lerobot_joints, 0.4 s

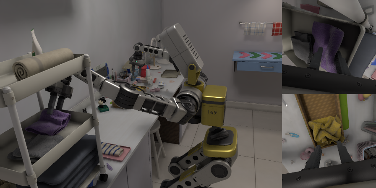R joints 117 48 -112 51 104 -92 -89, 556 -452 933, 16 -1 -99, 99 -2 16, 40. L joints 127 43 -107 48 64 -111 -12, 503 534 1080, 1 60 -80, -1 -80 -60, 32. Torso joints 236. Base. Camera -159 1219 1492, 35 -86 -37, -93 -36 -6
{"right_j1.pos": 117.3, "right_j2.pos": 48.3, "right_j3.pos": -111.6, "right_j4.pos": 50.5, "right_j5.pos": 103.7, "right_j6.pos": -91.9, "right_j7.pos": -88.9, "right_grip.pos": 37, "left_j1.pos": 127.0, "left_j2.pos": 42.7, "left_j3.pos": -107.2, "left_j4.pos": 48.3, "left_j5.pos": 64.4, "left_j6.pos": -111.0, "left_j7.pos": -12.2, "left_grip.pos": 29, "t1.pos": 235.8, "forward.pos": 0.0, "left.pos": 0.0, "turn_left.pos": 0.0}

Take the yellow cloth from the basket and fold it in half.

{"right_j1.pos": 117.3, "right_j2.pos": 48.2, "right_j3.pos": -111.6, "right_j4.pos": 50.5, "right_j5.pos": 103.7, "right_j6.pos": -91.9, "right_j7.pos": -88.9, "right_grip.pos": 37, "left_j1.pos": 130.9, "left_j2.pos": 39.4, "left_j3.pos": -112.9, "left_j4.pos": 53.0, "left_j5.pos": 60.2, "left_j6.pos": -112.2, "left_j7.pos": -10.1, "left_grip.pos": 29, "t1.pos": 235.8, "forward.pos": 0.0, "left.pos": 0.0, "turn_left.pos": 0.0}
